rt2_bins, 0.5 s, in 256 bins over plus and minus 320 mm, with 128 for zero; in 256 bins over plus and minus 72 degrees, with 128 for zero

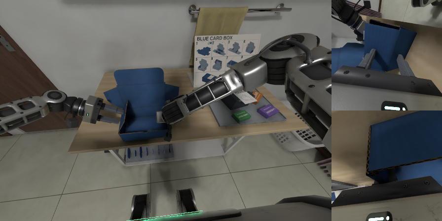R 456 -52 25, 54 1 -84, -2 100 0, 9. L 434 166 93, 1 -85 -53, -1 53 -85, 62. Base. Head -6 49. Camera 117 -7 474, 66 -7 -75, -10 -100 0

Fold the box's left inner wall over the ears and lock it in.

0 128 128 128 128 128 128 255 128 120 122 198 129 128 129 128 128 128 128 128
